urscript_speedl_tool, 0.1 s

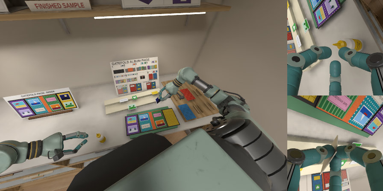R 137 555 452, -52 85 -13, -82 -53 -22, 1, tips 0 -10 144, 6 4 143, -7 5 143. L -301 507 154, 60 67 44, 24 37 -90, 14, tips 0 15 147, 13 -7 147, -14 -7 147. Base. Head -29 49. Camera 685, 0 75 66, 100 0 0

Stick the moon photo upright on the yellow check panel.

speedl(in_tool([0.162, -0.113, -0.036, -0.17, -0.04, 0.07]), a=5) # right
rq_move(254) # right
set_thumb([0.000, 0.024, -0.021]) # right
set_index([-0.023, -0.021, -0.021]) # right
set_middle([0.023, -0.019, -0.022]) # right
speedl(in_tool([0.000, 0.000, 0.000, 0.00, 0.00, 0.00]), a=5) # left
rq_move(230) # left
set_thumb([0.000, 0.000, 0.000]) # left
set_index([0.000, 0.000, 0.000]) # left
set_middle([0.000, 0.000, 0.000]) # left
set_base([0.000, 0.000, 0.00])
set_head([0.00, 0.00])
